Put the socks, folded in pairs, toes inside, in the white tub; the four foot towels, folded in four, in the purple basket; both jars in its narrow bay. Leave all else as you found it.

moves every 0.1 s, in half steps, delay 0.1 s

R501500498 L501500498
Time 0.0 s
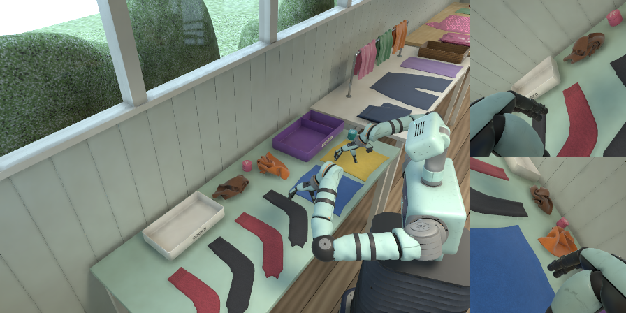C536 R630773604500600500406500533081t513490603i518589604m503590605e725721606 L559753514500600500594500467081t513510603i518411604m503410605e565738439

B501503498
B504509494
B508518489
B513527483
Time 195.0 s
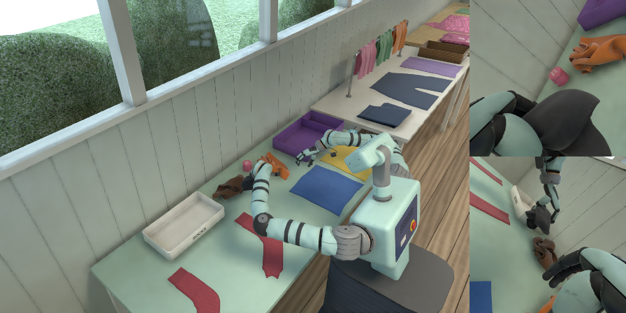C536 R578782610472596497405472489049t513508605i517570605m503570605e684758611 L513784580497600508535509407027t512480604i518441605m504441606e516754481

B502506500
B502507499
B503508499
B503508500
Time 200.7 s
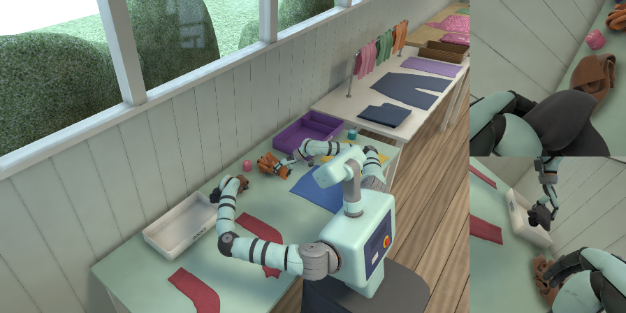C536 R547782592472596497404472490049t513508605i517570605m503570605e653758593 L473784561495599514538515409027t512480604i518441605m504441606e483755460

L445500481507492502500
L446500483505494503500
L446500483503494503500
L446504483502492501500
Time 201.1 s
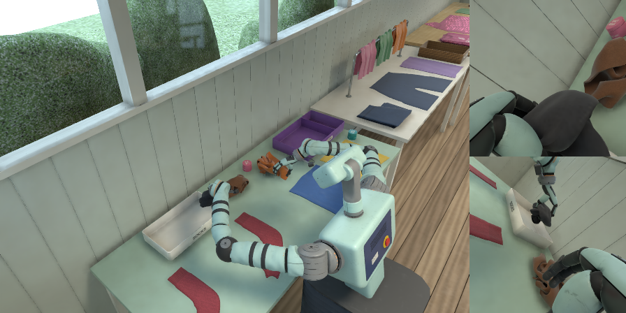C536 R547782592472596497404472490049t513508605i517570605m503570605e653758593 L461784557492598518542520412026t512480604i518441605m504441606e481756456

L446508485500492500500
L448514485500494500500
L448518485501494502500
L448522485501494502500
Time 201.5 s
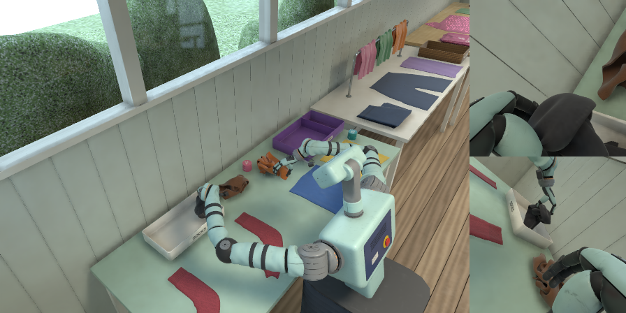C536 R547782592472596497404472490049t513508605i517570605m503570605e653758593 L448786554491598518547520414026t512480604i518441605m504441606e481757455

L451522488500494500500
L471514491
L493504496
hold
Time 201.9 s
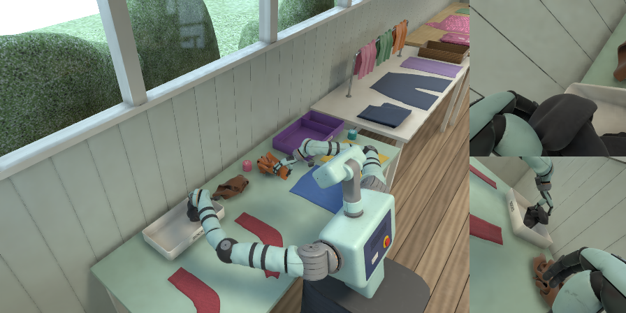C536 R547782592473596497404472490049t513508605i517570605m503570605e653758593 L438790552490598518550520416026t512480604i518441605m504441606e482758456

hold
hold
L497514495498500501500
L493528489496500499500
L493532487495500497500
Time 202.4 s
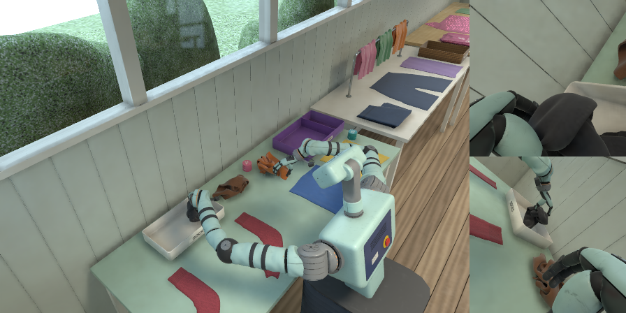C536 R547782592472596497404472490049t513508605i517570605m503570605e653758593 L438792551490598517550520416026t512480604i518441605m504441606e482759456

L493530489495500497500
L494526491495500497500
L494524491495500497500
L496524493495500497500
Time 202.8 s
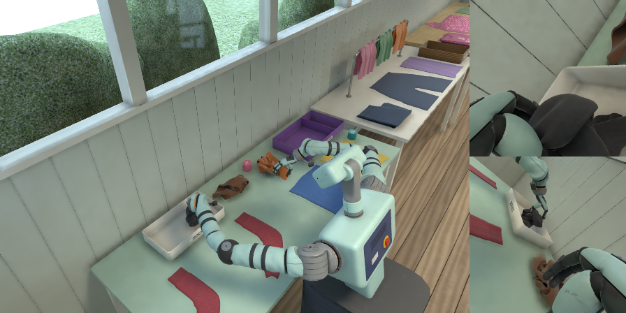C536 R547782592472596497404472490049t513508605i517570605m503570605e653758593 L436799549492599513550515415026t512480604i518441605m504441606e483761457

L498524494495500497500
L498522494495500497500
L497520495495500497500
L497520495495500497500
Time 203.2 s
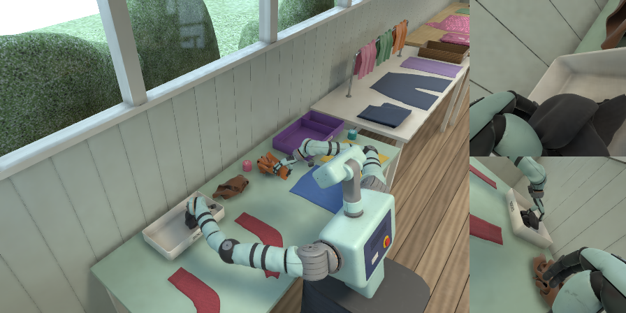C536 R547782592472596497404472490049t513508605i517570605m503570605e653758593 L435803548495599510550511414026t512480604i518441605m504441606e484763459

L499518496495498497500
L499516496496500499500
L501514498496500499500
L501510498
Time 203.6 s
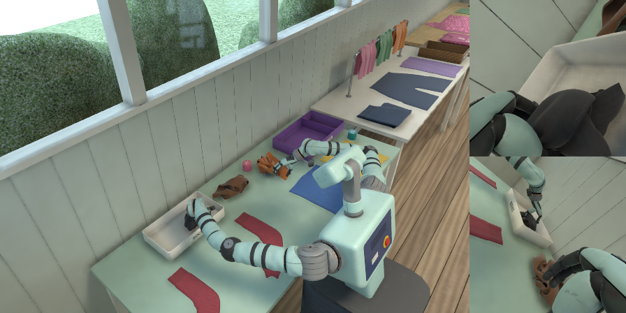C536 R547782592472596497404472490049t513508605i517570605m503570605e653758593 L434808547497600506551507414026t512480604i518441605m504441606e485764462

hold
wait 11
Lt500501500i500499500m500499500
Lt500506500i500495500m500494500
Lt500512500i500490500m500489500
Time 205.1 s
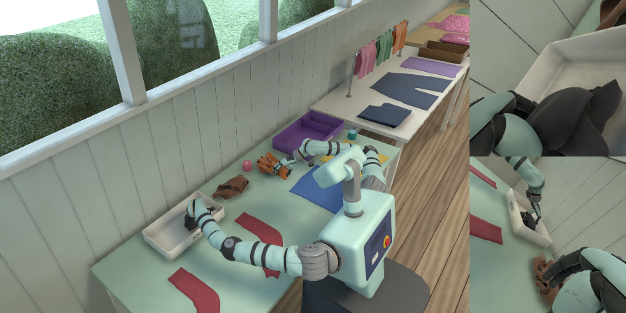C536 R547782592472596497404472490049t513508605i517570605m503570605e653758593 L434809547497600505551505414027t513480604i518440605m504441605e486764463

Lt500512500i500489500m500488500
Lt500511500
Lt500508500
Lt500506500
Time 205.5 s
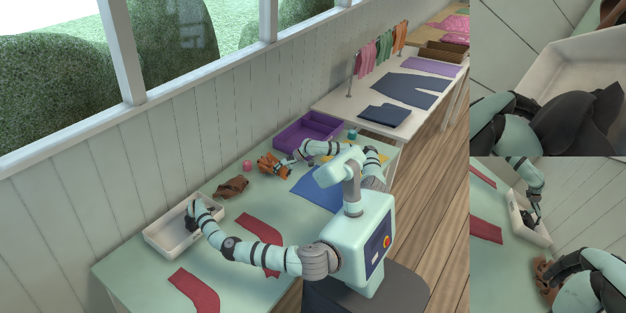C536 R547782592472596497404472490049t513508605i517570605m503570605e653758593 L434810547497600504551505414051t512492604i518429605m504429605e486764463

hold
Lt501508500i500495500m500495500
Lt501508499
hold
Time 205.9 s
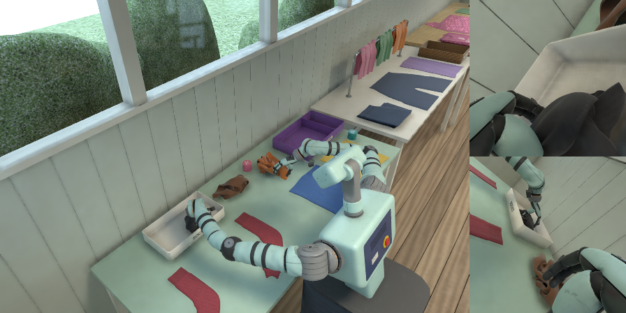C536 R547782592472596497404472490049t513508605i517570605m503570605e653758593 L434810547497600504551505414060t513499605i518426605m504426605e486764463

hold
Lt500506500i500495500m500495500
Lt499502501
Lt499499501
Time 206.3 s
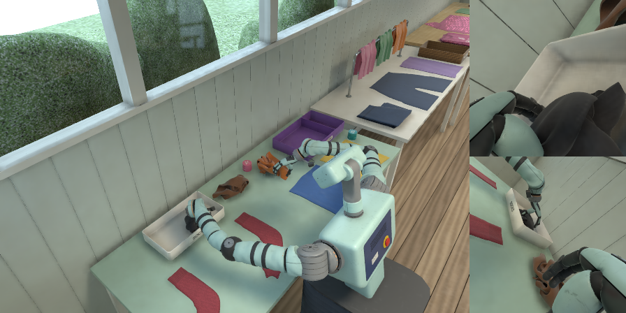C536 R547782592472596497404472490049t513508605i517570605m503570605e653758593 L434810547497600505551505414072t513506604i518421606m504421605e486764463

hold
Lt500501500i500495500m500495500
hold
hold
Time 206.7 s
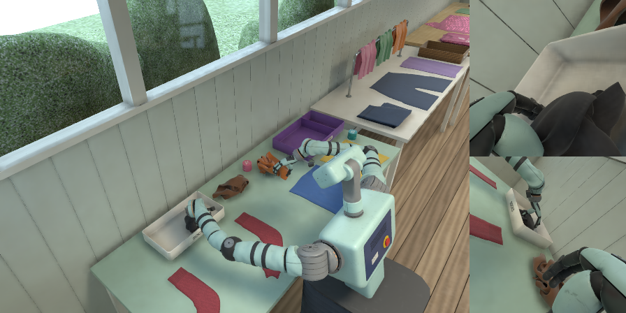C536 R547782592472596497404472490049t513508605i517570605m503570605e653758593 L434810547497600505551505414076t513505605i518416606m504417606e486764463

Lt500501500
Lt500504499i500497499m500496500
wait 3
Lt500504498i500496498m500496498
hold
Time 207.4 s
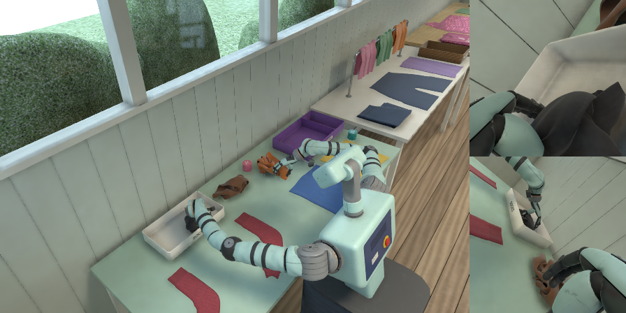C536 R547782592472596497404472490049t513508605i517570605m503570605e653758593 L434810547497600505551505414081t513510604i518411604m504411606e486764463

L499502498
hold
Lt500504498i500494497m500497498
Li500494496
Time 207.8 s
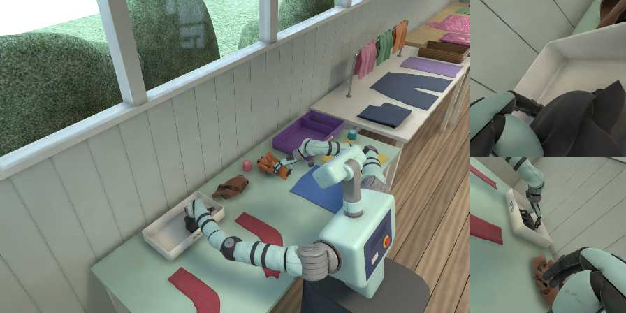C536 R547782592472596497404472490049t513508605i517570605m503570605e653758593 L434810547497600504551505414081t513513602i518411604m503407604e486764463

Li500494497
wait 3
Lt500502499i500494496m500498499
Li500494496
hold
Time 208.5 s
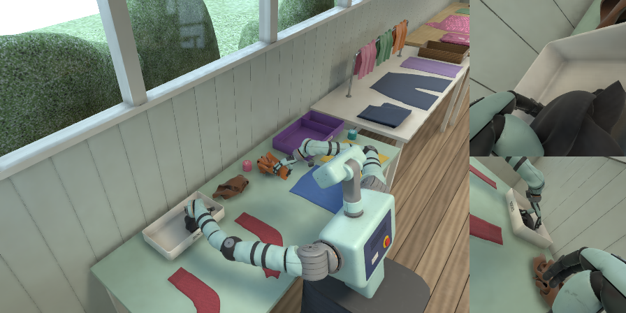C536 R547782592472596497404472490049t513508605i517570605m503570605e653758593 L434810547497600505551505414081t513517600i518407602m503404601e486764463

Li500496497
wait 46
L502496499
L503488497
L503476497
L501462496
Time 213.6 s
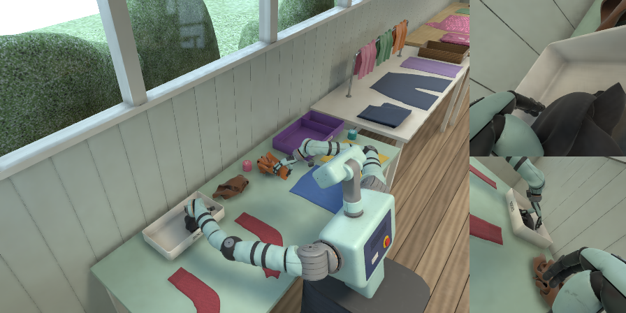C536 R547782592472596497404472490049t513508605i517570605m503570605e653758593 L434809547497600505551505414081t513518599i517405602m503403601e485764463

L503454495
L502450493
L502446485502502499500e487472481
L507442471504508501500
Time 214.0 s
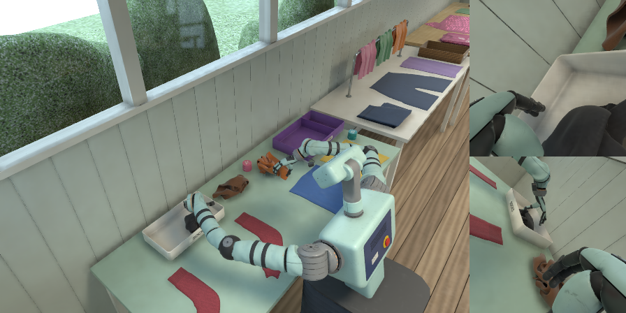C536 R547782592472596497404472490049t513508605i517570605m503570605e653758593 L434799547497600505551505414081t513518599i517405602m503403601e484760461

L510438452507512504500
L512430435512518505500
L511444441509516504500
L506474469504508501500
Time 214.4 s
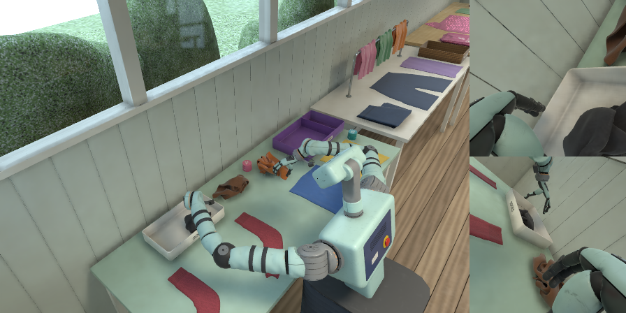C536 R547782592472596497404472490049t513508605i517570605m503570605e653758593 L436785537494599511543512410081t513518599i517405602m503403601e479755446

hold
hold
hold
hold
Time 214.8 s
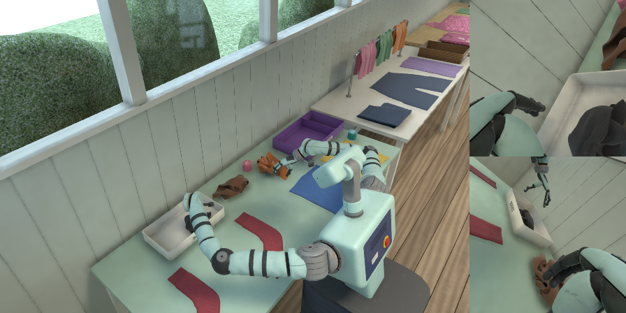C536 R547782592472596497404472490049t513508605i517570605m503570605e653758593 L437782534494599513540514409081t513518599i517405602m503403601e478754441

Lt500499501i500499499m500501501
Lt500496503i500502501m500504502
Lt500493504i500504502m500506504
L501500498t500493503i501504501m500506503
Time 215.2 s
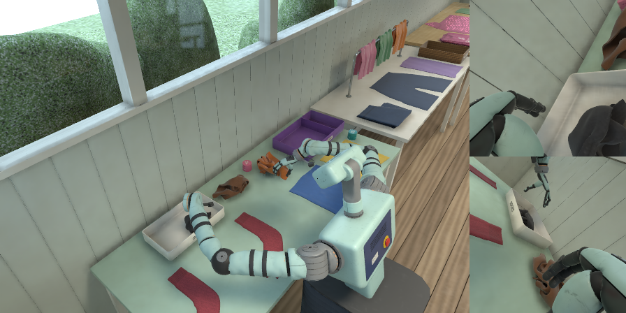C536 R547782592472596497404472490049t513508605i517570605m503570605e653758593 L437782534494599513540514409081t513517600i517407603m503404602e478754441

Li501503501
Lm500503501
hold
hold
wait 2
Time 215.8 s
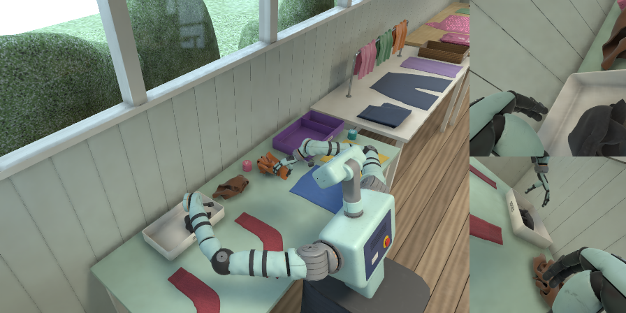C536 R547782592472596497404472490049t513508605i517570605m503570605e653758593 L437782534494599513540514409081t513510603i518411604m504411605e478754441

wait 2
B500502500
B498510500
B496521500
B495532500
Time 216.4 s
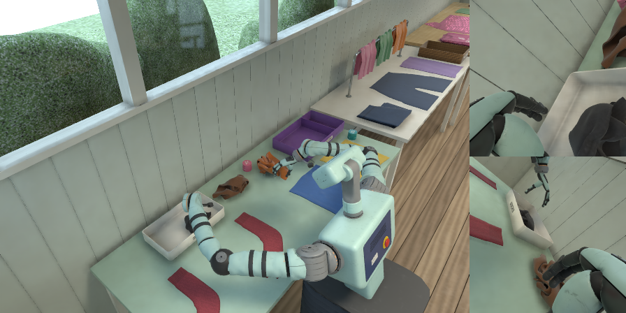C536 R546782590472596497405472490049t513508605i517570605m503570605e652758591 L436782532494599512540514409081t513510603i518411604m504411605e477754440

B493542500
B491550500
B490556500
B490560500
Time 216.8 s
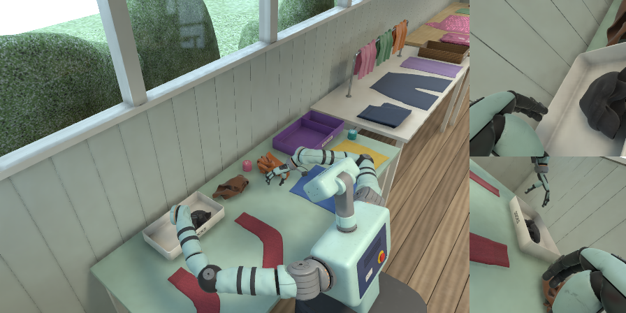C536 R535782573472596497404472490049t513508605i517570605m503570605e642758576 L425782514494599513540514409081t513510603i518411604m504411605e468754424

B490562500
B489562501
B490559501
B491554500
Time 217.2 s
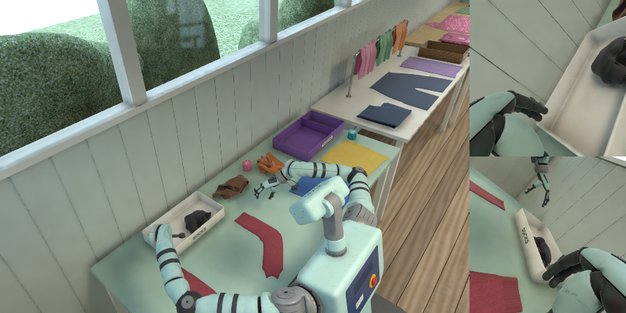C536 R519782548473596497404472489049t513508605i517570605m503570605e627758552 L409782490495599513540514409081t513510603i518411604m504411605e453754401

B492548500
B493539500
B495529500
B497518500
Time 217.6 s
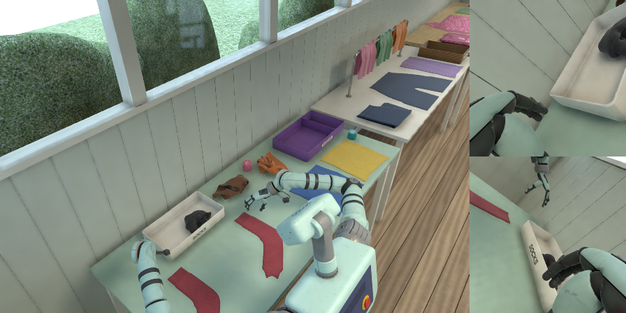C536 R509781531473596498404473489049t513508605i517570605m503570605e616758534 L398782472495599513540514409081t513510603i518411604m504411605e441754382

hold
hold
hold
hold
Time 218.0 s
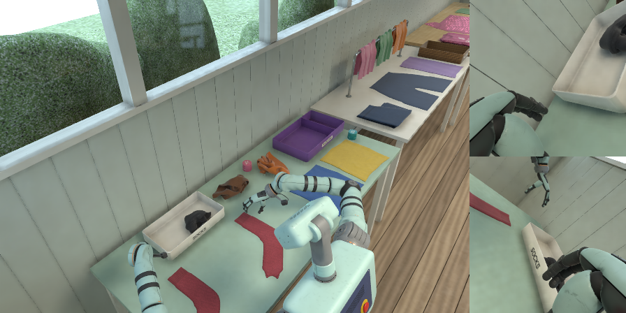C536 R508782529472596497404472490049t513508605i517570605m503570605e613758530 L397782471494599513540514409081t513510603i518411604m504411605e439754378

hold
hold
hold
hold
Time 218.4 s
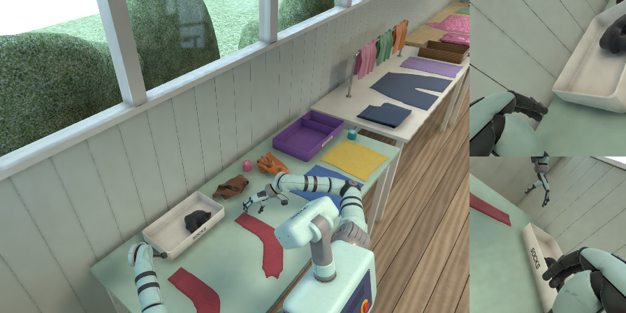C536 R507782529473596497404472490049t513508605i517570605m503570605e613758530 L397782470494599513540514409081t513510603i518411604m504411605e439754378

hold
hold
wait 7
R471500477499508496500t500501500i500499500 L515500471500508500500t500498501i500502501m500502500
R443502455500518494500t500501500i501500500 L529500445498518501500t500496501i500504501m500503500
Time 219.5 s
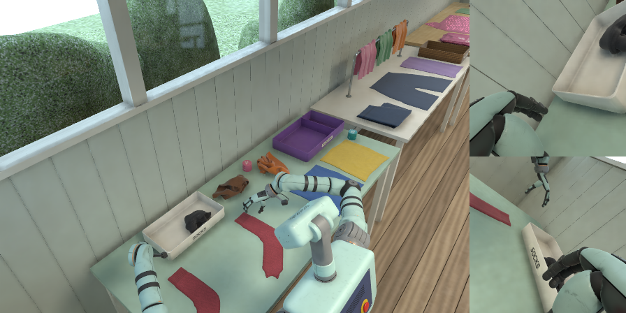C536 R507782529473596497404473491049t513508605i517570605m503570605e613758530 L398782470495599513539514409081t513510603i518411604m504411605e439754378

R432500447502520493500t500505500i500497500m500498500 L533502436498520499500m500504500
R435500449500520494500t500501500i500499500m500499500 L535502435497520497500t500495501i500504501
R435500451501520496500t500505500i500496500m500498500 L539502436497520497500t500498500m500501500
R435502449501520496500t500499500i500499500m500499500 L540502438498520499500t500494501i499505501m500502500
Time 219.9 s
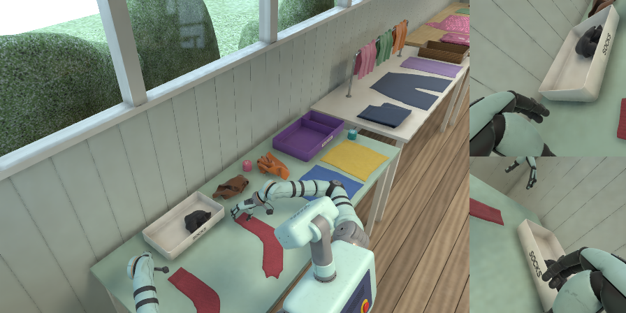C536 R492782518478598501403478505045t513511605i518569605m503569605e597759533 L405782456496599512525512404078t513506604i518416605m504415605e439755364

R437502448499520496500i500501500 L540504438498520499500t500498500i500503500m500505500
R437504450499520496500t500498500i500501500 L540506440497520497500t500498500i500503499m500505500
R439504450498518494500 L541504442497520497500t500499500i500502499m500505500
R440504452498518494500t500501500i500499500 L543504441498520499500i500504499m500505500
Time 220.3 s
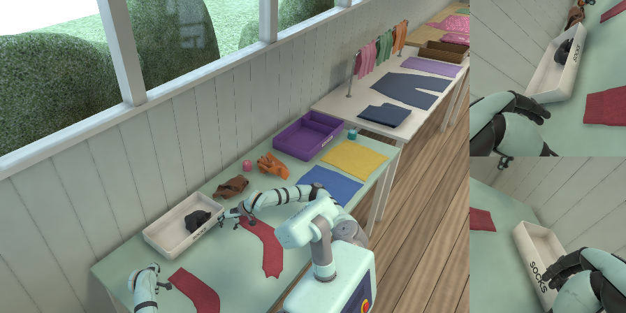C536 R478783507483598503404482520045t513510605i518568605m503568605e577761531 L414783443498599511511511401070t513502606i518420605m504419605e441753350

R440506452501518496500t500501500 L545506443498518499500t500499499i500503500
R442506451501518496500 L547506442496518499500t500497499i500504500m500505500
R444506451499518496500m500499500 L549508444496518499500m500503500
R444508453498518499500 L550510446497518497500t500496500i500504500m500504500
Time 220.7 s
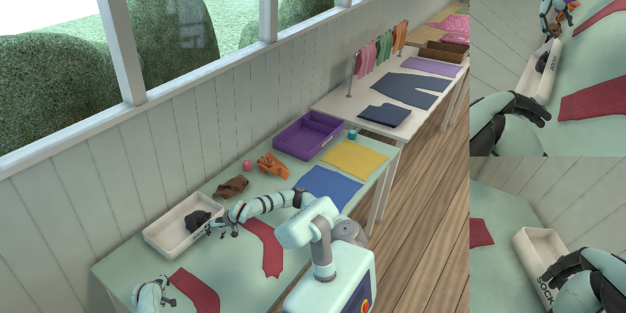C536 R464784497488599505407487533044t513511605i518568605m503568605e557759524 L423784430499600509497509400063t513500604i518424605m504424605e446749337

R444512453498518499500t500505500i500496500m500498500 L550510446497518497500t500497500i500502500m500501500
R444514453499518498500t500501500i500499500 L550512446498518499500t500494500i500505500m500502500
R447516454499516498500t500505500i500497500m500498500 L550516446498518499500t500497500i500503500m500502500
R447518454499516496500t500501500i500499500m500499500 L551518443498518499500t500494500i500504500m500505500
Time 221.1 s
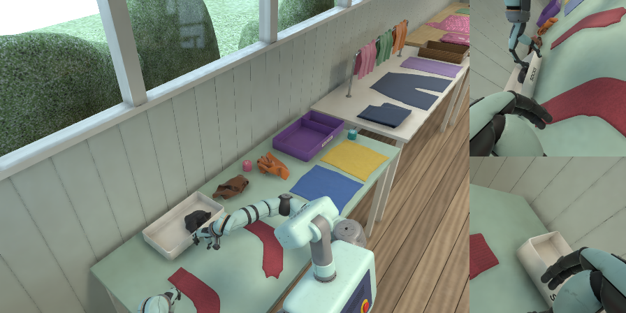C536 R453787488490599505411489545040t513513605i518565605m503566605e541759513 L432786420500600507486507401056t513496604i518428605m504427605e453741326

R447520454498516499500t500499500i500500499 L554518445498518499500t500498500i500502500m500501500
R449520455498516499500t500499500i500500499m500499500 L556520446496518499500t500493500i500505500m500502500e543404497
R451522455498516499500i500501500 L554522447496518501500t500496500i500503500m500504500
R449524455499516498500 L552522447498516501500t500496500m500502500
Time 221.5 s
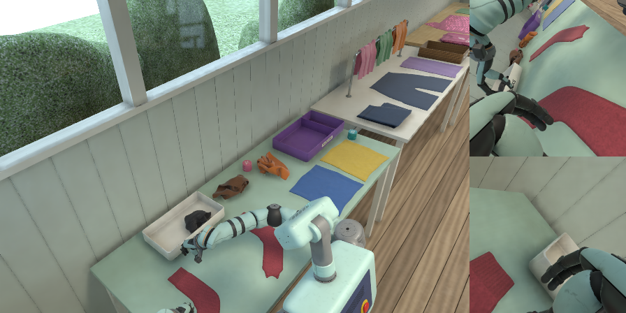C536 R439791476494600504418493557039t513514605i518565605m503565605e528758498 L445791406501600505471505404046t513490604i518433605m504430605e462722322

R449524455500516500500t500501500i500499501 L556524446498516499500t500492500i500505500m500504500e532468489
R453524456498514501500 L553522451498514499500t500497500i500502500m500504500e526486483
R474514474498508501500 L534514471498510501500t500496500i500503500m500502500
R494504493 L514504490t500501500i500499500m500502500
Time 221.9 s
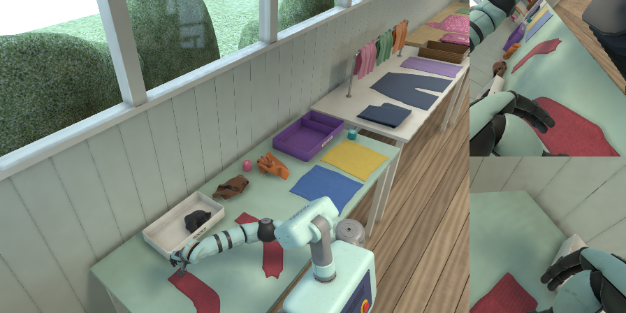C536 R428796467497600503425495566037t513514605i518564606m503565605e519756477 L456796396501600504461504408036t513484604i518436605m504435605e470713320

hold
R502502501501500502500 L504500501499500498500i500499500
hold
hold
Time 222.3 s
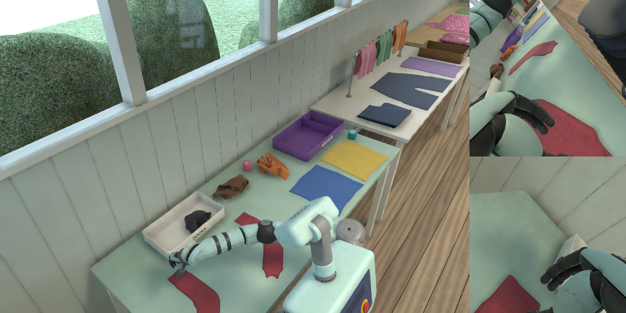C536 R428797467496600503425495566037t513514605i518564606m503565605e518755475 L457797395502600503460504408037t513485604i518436605m504436605e470713320

hold
hold
Re501492502
R505500503 L504500501
R505498503
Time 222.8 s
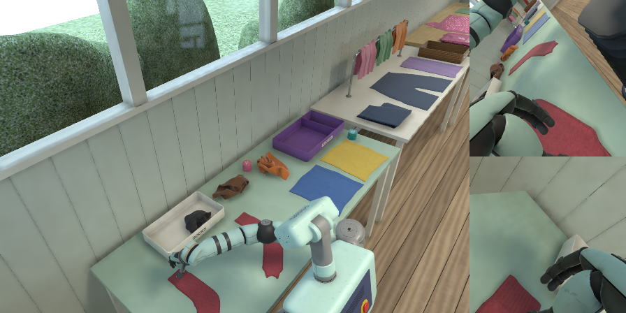C536 R428797467496600503425495566037t513514605i518564606m503565605e518755475 L457797395502600503460504408037t513485604i518436605m504436605e470713320

hold
hold
L502500499
R501510502m500499500 L502510501500496500500i500501500
